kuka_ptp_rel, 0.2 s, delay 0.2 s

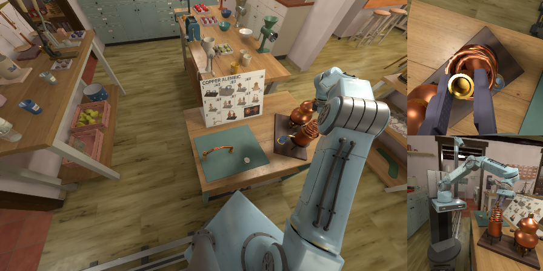R joints -25 54 -11 59 -48 94 -94, 683 129 1038, -1 -50 -86, -100 1 0, 23. Torso joints 575. Camera -12 234 1549, 37 38 -84, 72 -70 0

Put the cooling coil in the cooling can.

PTP_REL {A1 0.22, A2 1.35, A3 0.48, A4 1.47, A5 0.83, A6 -3.28, A7 2.67}
GRIP(13.4)
